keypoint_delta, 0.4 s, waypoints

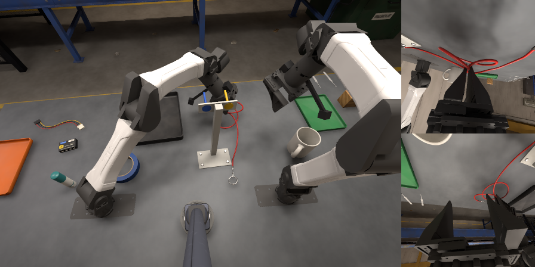R 278 465 420, -18 94 28, -81 2 -58, 75. L 99 578 482, 63 73 -25, 35 2 94, 5. Camera 632, 0 84 55, 100 0 0

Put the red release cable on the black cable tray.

R500500500500500500500500500 L469415490514488539522496548
